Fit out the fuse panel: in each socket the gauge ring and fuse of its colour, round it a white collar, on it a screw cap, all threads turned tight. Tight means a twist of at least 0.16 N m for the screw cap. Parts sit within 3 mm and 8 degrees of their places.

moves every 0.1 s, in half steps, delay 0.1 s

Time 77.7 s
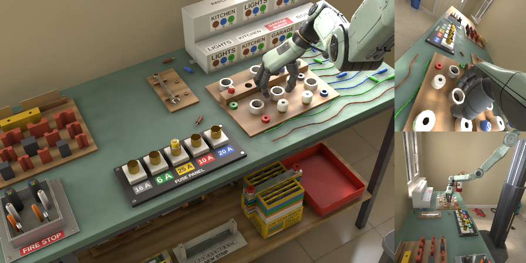C546 R548734521500600500401500488051t520521649i531591650m508591650r487548580e576646450

hold
Rt500504500i500495500m500497500
Rt500505500i500494500m500495500
Rt500505500i500494500
Rt500504500i500494500m501495500
Rt500504500i500494500m501495500
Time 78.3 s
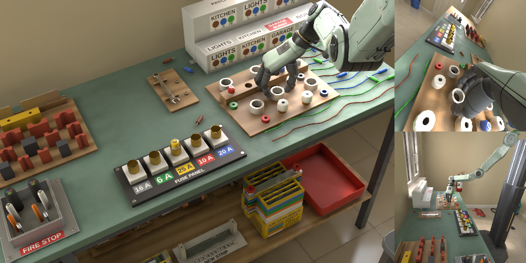C546 R548734521500600500401500488040t520526649i531585650m508586650r487548580e576646450

Rt500499500i500498500m500495500
Rm500498500
Rt500505499i499496499
Rt501511498i499494499m500498499r500500497
Ri499495499r500500496
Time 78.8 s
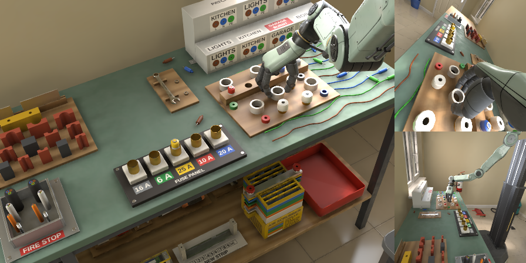C546 R548734521500600500401500488037t519526649i531582650m508582650r487548579e576646450

R500496500i499495499
R500488500m500497499r500500496
R501474499i499494499
R501460499r500500497
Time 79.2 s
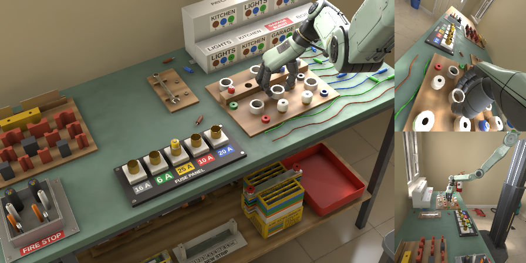C546 R548731521500600500401500488036t520527648i531582651m508582650r487548574e576647448

R500458500r500501497
R499470499t501510499r500501497
R499484499i499493498m500496498r500501497
R499494501t501511498r500501497
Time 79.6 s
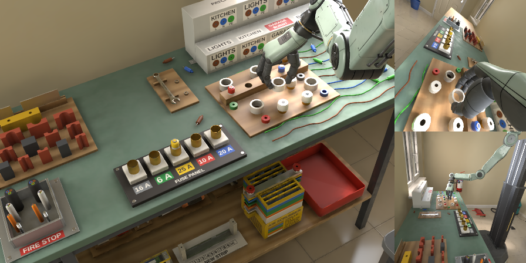C546 R548724521501600500401500488036t520527649i531582651m508582650r487549570e576648446

R500498503r500501498
Rr500502499
Rm500496499r500502499
R499496499
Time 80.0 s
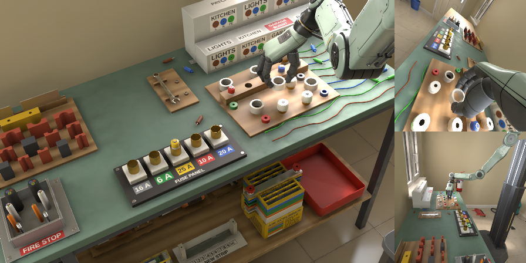C546 R548724521500600500401500488036t519527649i531582650m508582649r486551568e576648446

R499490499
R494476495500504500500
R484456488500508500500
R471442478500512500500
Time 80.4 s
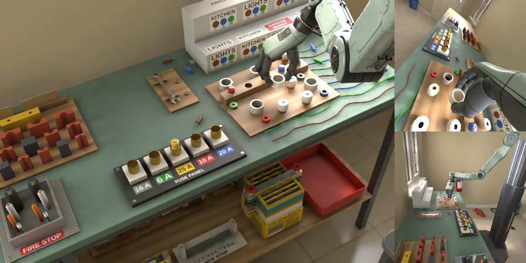C546 R546718520500600500400500491036t519527649i531582650m508582649r486552567e576650442

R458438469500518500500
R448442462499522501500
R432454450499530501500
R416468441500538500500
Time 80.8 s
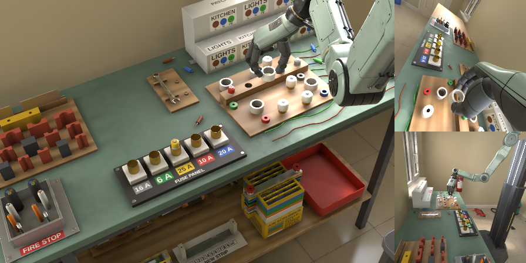C546 R535706511500600500400500508026t520533648i530577649m508580649r486552567e572657429

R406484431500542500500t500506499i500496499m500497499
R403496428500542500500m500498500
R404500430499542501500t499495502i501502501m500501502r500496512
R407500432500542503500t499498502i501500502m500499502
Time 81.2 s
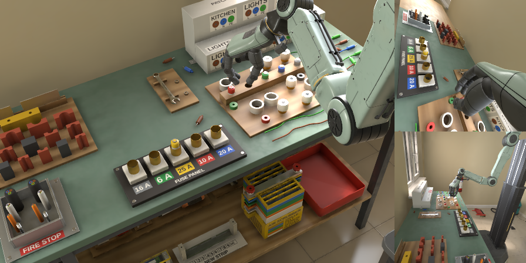C546 R514703496501600499408501540019t520537647i530574649m508577649r487550570e570662408

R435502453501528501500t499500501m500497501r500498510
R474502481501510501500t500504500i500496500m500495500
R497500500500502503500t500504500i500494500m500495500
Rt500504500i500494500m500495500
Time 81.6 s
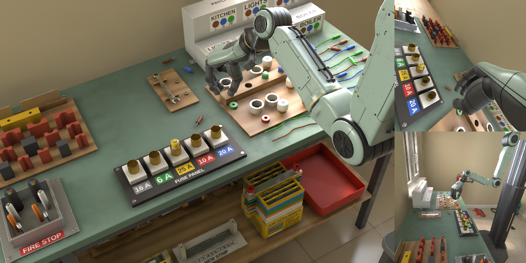C546 R506703489500600500414500551015t520538648i531572650m508573650r487548580e571663402

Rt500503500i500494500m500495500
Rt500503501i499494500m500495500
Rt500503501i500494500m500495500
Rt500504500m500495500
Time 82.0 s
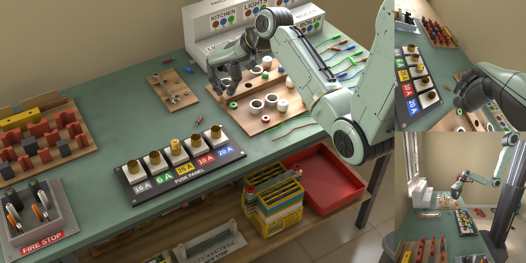C546 R506703489500600500414500551004t520542649i531564651m508567650r487548580e571663402

Ri500501500m500501500
R503502503t500498500i500508500m500506500
R509504505t500493500i500514501m500510500
R523508513500498500500t500490500i500513500m500511500
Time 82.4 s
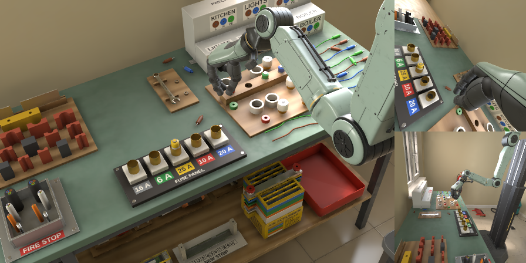C546 R507704490500600500414500551010t520542649i531570651m508571650r487548580e571663402

R541512527500496500500t500489500i500511499m500511500
R562518542500494500500t500489500i500510499m500510500
R580524552500494500500t500489500i500511500m500510500
R580536552500494500500t500490500i500510500m500510500
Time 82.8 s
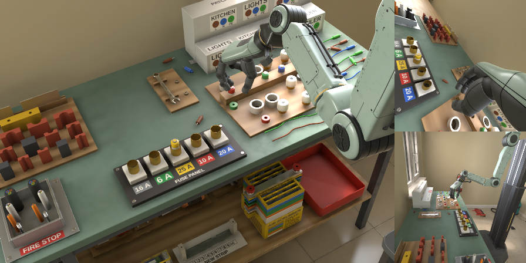C546 R520708499499600500412500548037t520528649i531585650m508584650r487548580e571662407

R568548544501494499500
R546554530500496497500
R526550516
R510536507
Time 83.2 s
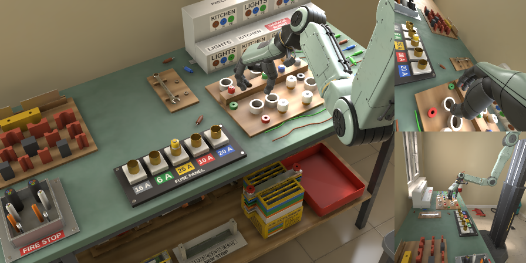C546 R531719506500600499411500545050t520522649i531591650m508591650r487548580e572662412

R503518503
R500506500
hold
hold
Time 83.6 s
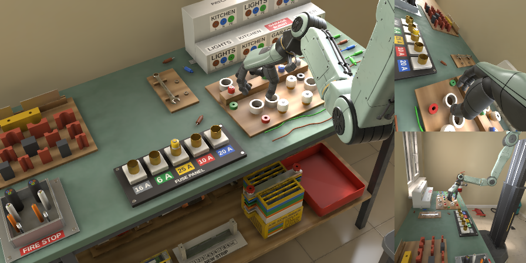C546 R531722506500600500411500545050t520522649i531591650m508591650r487548580e572662412

R500500500
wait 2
R500506500
R500514500
R499526501
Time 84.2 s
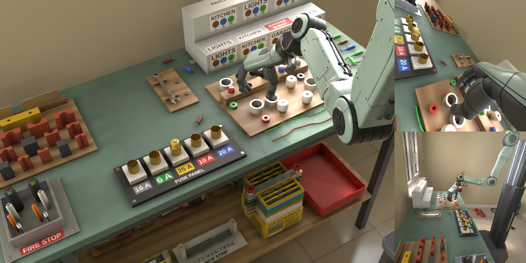C546 R531723506500600500411500545050t520522649i531591650m508591650r487548580e572662412

R499536501
R500540500
R500538500501498501500
R500530500
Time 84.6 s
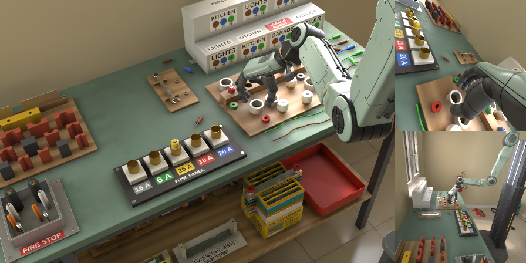C546 R531732507500600500410500544050t520522649i531591650m508591650r487548580e572661414

R501518499
R501508499
hold
hold
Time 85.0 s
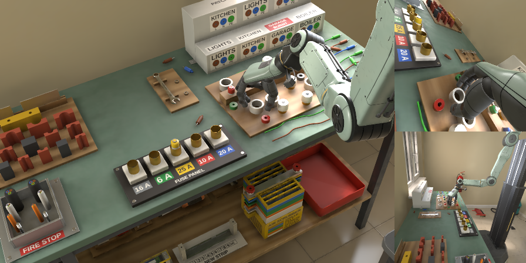C546 R531734507500600500410500544050t520522649i531591650m508591650r487548580e572661414

Rt500504500i500499500m500498500
Rt500508500i500495500m500495500
Rt500507500m500495500
Rt500505500i500495500m500495500
Rt500504500i500495500m500495500
Rt500500499i499500500m500499500
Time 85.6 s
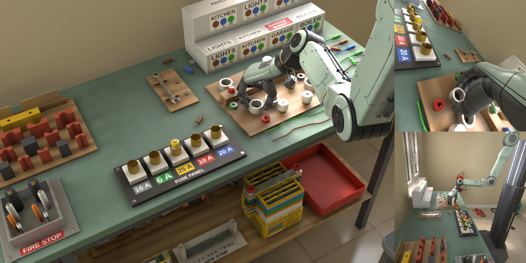C546 R531734507500600500410500544038t520528649i531585650m508585650r487548580e572661414

Rt500505499i499499500m500499499r500500499
Rt501509498i499498499m500497499r500500496
R500498500t501511498i500496499m500496499
R500492500i500495499r500500496
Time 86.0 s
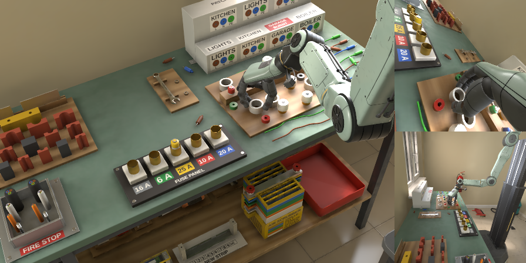C546 R531734507500600500410500544037t520530648i531586650m508585650r487548577e572661414

R500482500m499495498r500500497
R500466500t500509498r500500497
R499456499r500500497
R500462500m500495499r500501497
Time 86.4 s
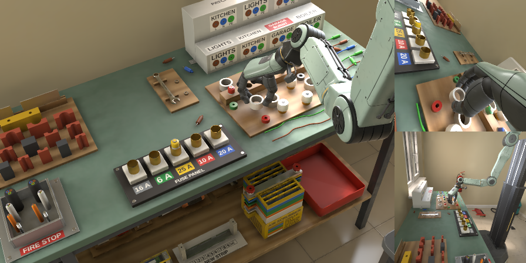C546 R531727506500600500410500544036t520530648i531585650m508585649r487548573e572661413

R500476500
R500490500r500501497
hold
hold
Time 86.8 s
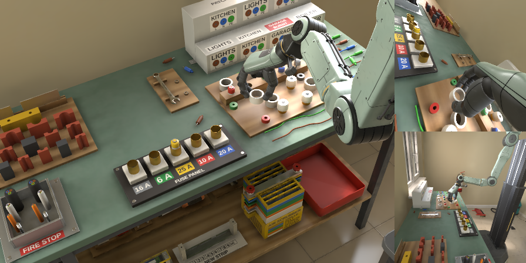C546 R531724506500600500410500544036t520530648i531585650m508585650r487550569e572662412

R499492499i499495499r500501498
R496482499500502500500
R487464491499506499500
R472446480499508499500
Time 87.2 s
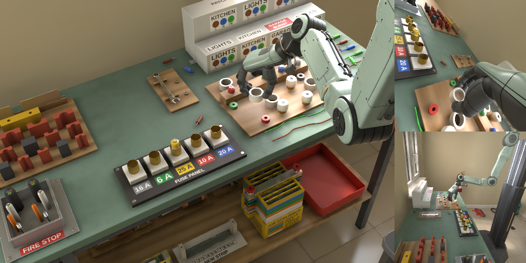C546 R530720506500600500411500546036t520530648i531585650m508585650r487551567e572662411

R451434465500514500500
R433432451500520500500
R422448443500524500500
R414468439500526500500
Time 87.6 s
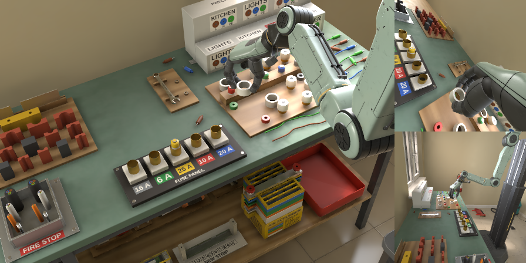C546 R516706495501600500419501558036t520530648i531585650m508585650r487551567e572663402

R412484439499526501500
R416494441500524503500
R419500443500524503500
R419500443499524501500
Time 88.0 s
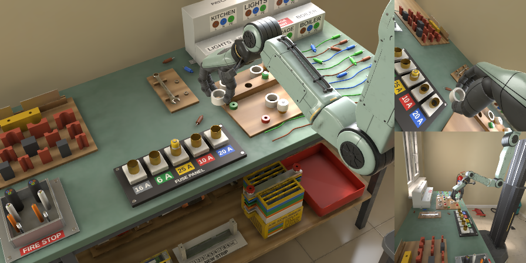C546 R498704482500600500432500573036t520530648i531585650m508585650r487551567e573663396

R417500442500524500500
R417502442500524500500
R416502441499524501500
R426506447500522503500
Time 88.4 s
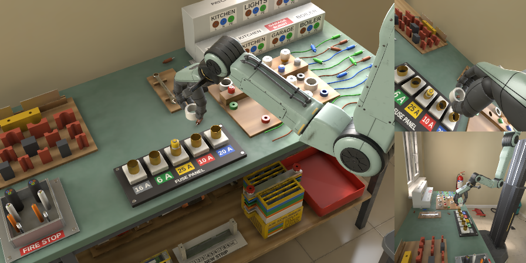C546 R480704469501600500446500584036t520530648i531585650m508585650r487551567e569663397

R443518458500518503500
R462534473499512501500
R478548485499506501500
R490542493499502501500
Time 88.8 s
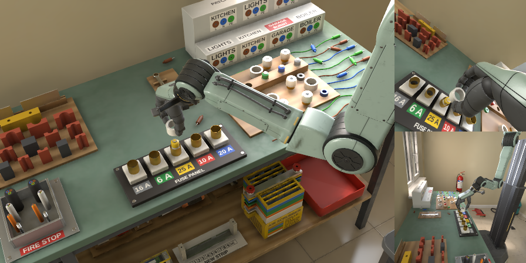C546 R470711462500600500455500589036t520530648i531585650m508585650r487551567e564663398

R499526499
R500512500
hold
hold
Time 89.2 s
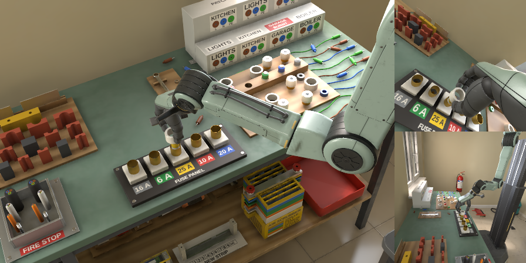C546 R470715461500600500455500589036t520530648i531585650m508585650r487551567e564663398

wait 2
R501504501
R503512500
R503522500
R501528499
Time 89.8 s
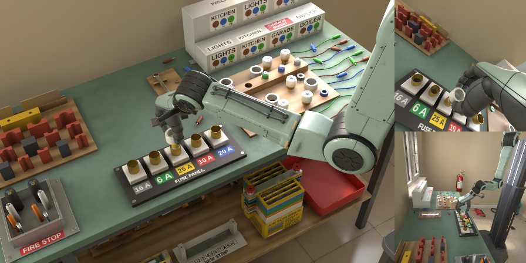C546 R470717461500600500455500589036t520530648i531585650m508585650r487551567e565663398

R501532499t499509498r500501500
R501536499
R500534500
R500532500
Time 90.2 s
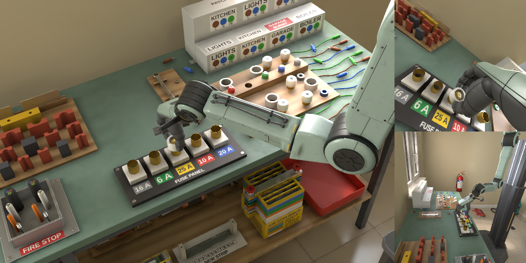C546 R471725461500600500455500589036t519530648i531585650m508585650r487551567e565663397

R500524500
R500514500
R500506500
hold
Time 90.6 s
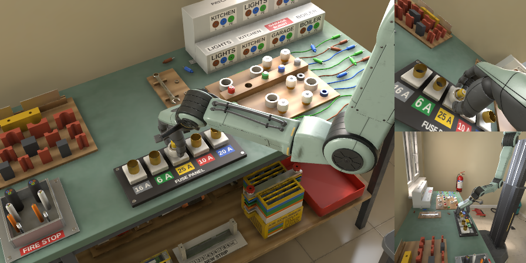C546 R471729461500600500455500589036t518530648i531585650m508585650r487552567e565663398

hold
R500500500500502500500t501507499i500496500m500496499
Rt500502500i500499500m500499500
Rt500499500i500501500m500501500
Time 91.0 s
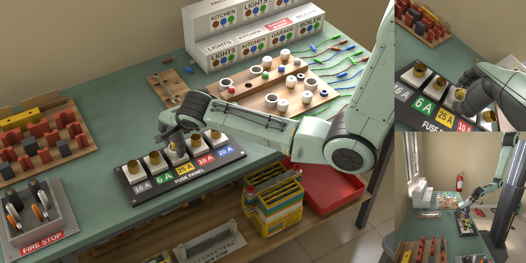C546 R470729461500600500456500590037t518529649i531585650m508585650r487552567e564663398

hold
Ri500501500m500501500
R500498500t500499500i500501500m500501500
R500492500t500497500i500503500m500503500
R500484500t500496500i500504500m500504500
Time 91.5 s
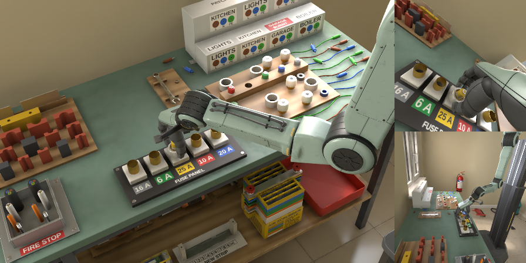C546 R470729461500600500456500590041t518527649i531587650m508588650r487552567e564663398

R501466501t500496500i500502500m500502500r500499503
R503444503t501497500r500498507
R510430507500504500500r500497508
R522424515500508500500r500498508
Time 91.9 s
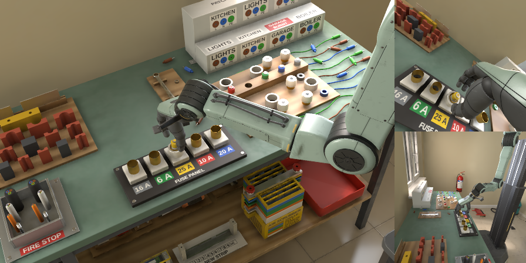C546 R471718462500600500457500590047t519523649i531590650m508590650r487549574e565663397

R541434530499514499500
R558452543499522499500r500500503
R577474558500530500500
R590490568501536499500r500500501
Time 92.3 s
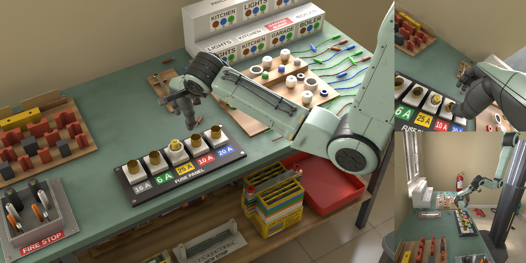C546 R483706471499600500472500596048t519523649i531590650m508590650r487548579e568663397

R597498572500538497500
R600500574501538499500
R602502576501538499500
R600502574501540499500
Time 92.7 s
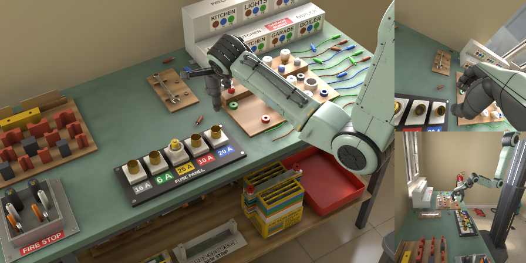C546 R505706488499600500500500600048t519523649i531590650m508590650r487548579e570663398

R600500574501540499500
R602500576500540497500
R602502576500540497500
R602502576501540499500
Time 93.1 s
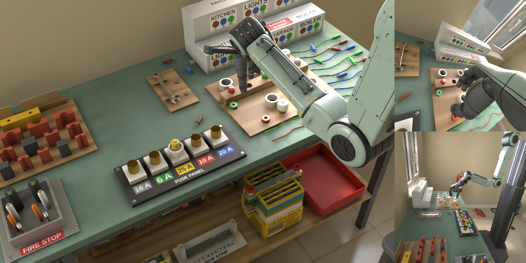C546 R527706505499600499530501595048t519523649i531590650m508590650r487548579e568663403

R600500574503540497500
R599502576503538497500
R594508572501536499500
R587518565500534497500
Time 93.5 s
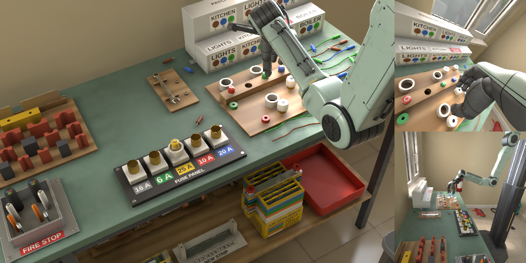C546 R548707521499600500556501583048t519523649i531590650m508590650r487548579e566661414

R571536553500528497500
R554552539501522499500
R532556524501514499500
R516550512
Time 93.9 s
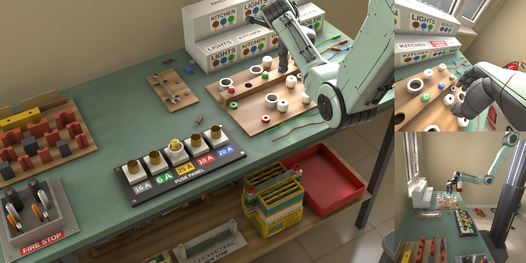C546 R560717530499600499569501573048t519523649i531590650m508590650r487548579e566658423

R507534504501502499500
R501518501
hold
hold
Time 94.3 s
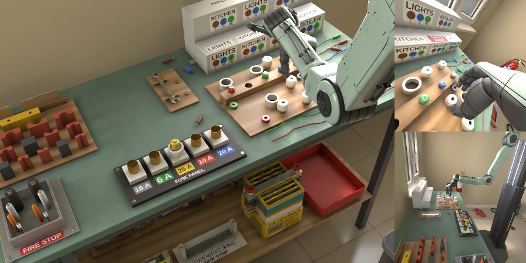C546 R561722531500600499570501572048t519523649i531590650m508590650r487548579e566658424

R500500500
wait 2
R500506500t500503500i500496500m500496500
R500512500i500499500m500498500
R500522500t501507499i500497499m500497499r500500498
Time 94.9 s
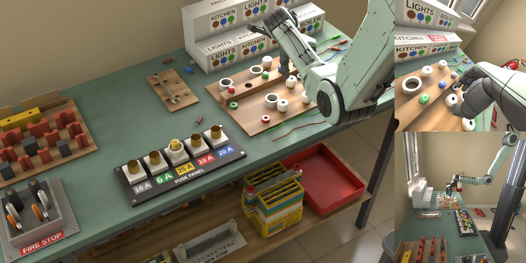C546 R561723531500600499569501572043t519525649i531587650m508587650r487548579e566658424

R499530499t500501500i500498500m500498500r500500501
R499532499t500501500r500500501
R500530500t500504500i500497500m500497500r500501499
R500524500t500499500i499500500m501500500r500501500
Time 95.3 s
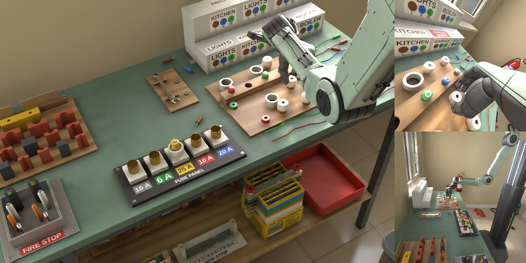C546 R560730531500600499569501572038t520528648i531585650m508585650r487548579e566658425

R500516500t500499500i500501500m500501500
Ri500501500r500499501
hold
hold
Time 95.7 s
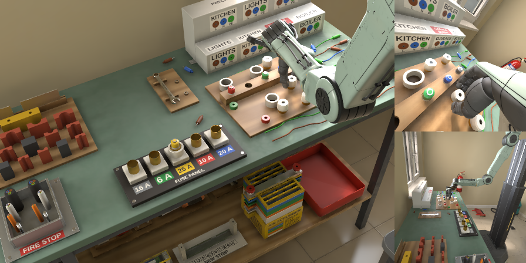C546 R560732531500600499569501572039t519527648i531585650m508586650r487548580e566658425

Rt500503500i500497500m500496500
Rt500504500i500496500m500495500
Ri500496500m500495500
Rt500503500i500496500m500495500
Rt500503500i500496500m500495500
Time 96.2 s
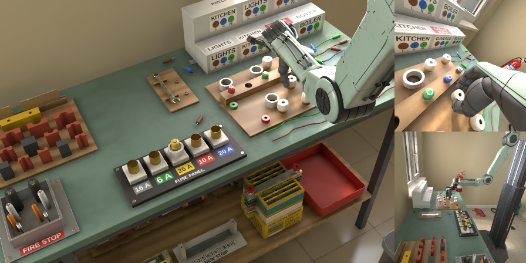C546 R560732531500600499569501572030t520531648i531581650m508580650r487548580e566658425

Rt500498500i500496500m500499500
Rt500499500i500501500m500499499
Rt500506499i500499500m500497499r500500499
Rt501513498i499496499m500494498r500500496
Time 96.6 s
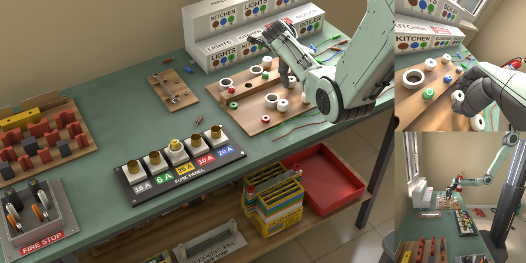C546 R560732531500600499569501572029t520530648i531579650m508578650r487548580e566658425

Rt501514497i499494498m500494498
R500496500m500493497r500500496
R500488500t501513497i499493498m500492497r500500497
R500474500r500500497
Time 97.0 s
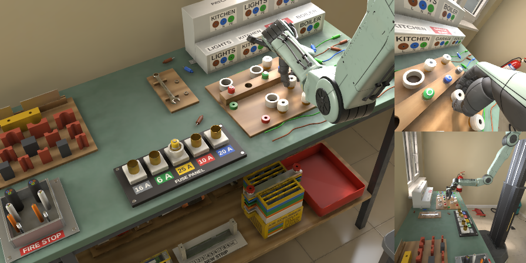C546 R560731531500600500569501572026t520533648i530578649m508578649r487548574e566658425

R500460500r500501497
R500458500t500514497r500501497
R500468500r500501497
R500482500r500501497
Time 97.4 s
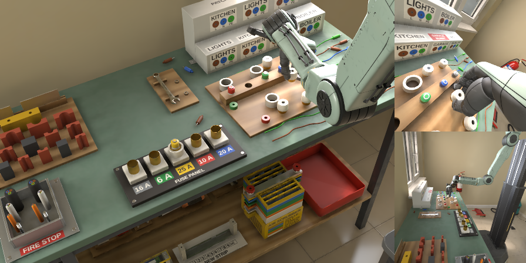C546 R561723531500600500569500572026t520532649i530578649m508577649r487549571e566658424

Rt501515496
hold
Rr500502499
hold
